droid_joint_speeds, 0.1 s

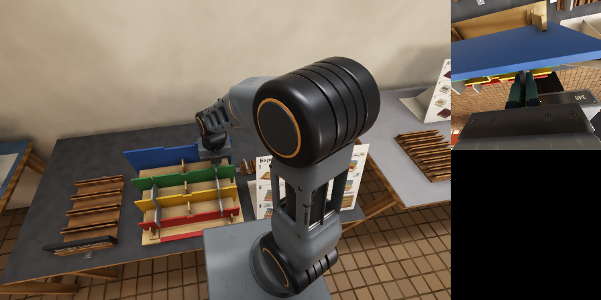R joints -21 12 127 2 43 20, 375 127 272, -5 0 -100, 0 -100 0, 6. Torso joints 590. Base. Camera 12 154 848, 58 -10 -81, -17 -99 0

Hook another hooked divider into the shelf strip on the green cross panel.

[0.00, 0.13, 0.04, 0.01, -0.17, -0.01, 1.00, 0.000, 0.000, 0.000, 0.00]
